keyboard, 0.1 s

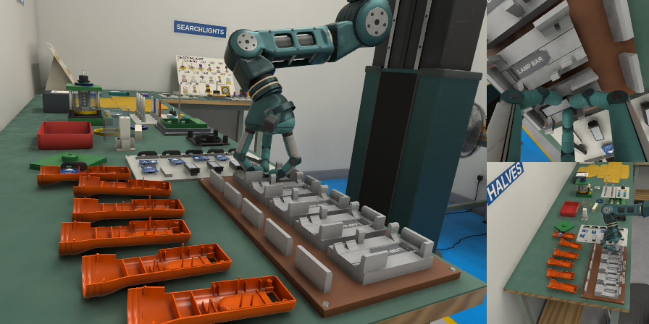R 57 207 647, 0 100 0, -83 0 55, 17, tips 0 -19 136, 11 6 133, -17 10 137. Base. Camera 225, 2 27 96, 100 -8 0

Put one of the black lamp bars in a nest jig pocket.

> thumb 0 -2 1 middle -3 1 1
